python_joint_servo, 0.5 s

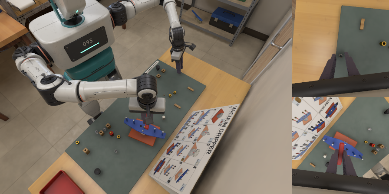R joints 105 0 -97 50 -74 94 96, 559 -8 187, 0 0 -100, -72 -69 0, 15. L joints 94 87 -102 121 -105 77 -118, 392 419 49, 19 9 -98, 42 -91 0, 30. Torso joints 336. Base. Camera 774 -196 863, -39 33 -86, 67 74 -2
right.servo_j([1.834, 0.005, -1.698, 0.878, -1.292, 1.645, 1.671])
right.gripper.move(0.015)
left.servo_j([1.649, 1.515, -1.785, 2.119, -1.826, 1.347, -2.067])
left.gripper.move(0.030)
torso.move(0.336)
base.move(0.000, 0.000, 0.000)

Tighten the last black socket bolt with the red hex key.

right.servo_j([1.806, 0.012, -1.636, 0.887, -1.351, 1.668, 0.604])
right.gripper.move(0.000)
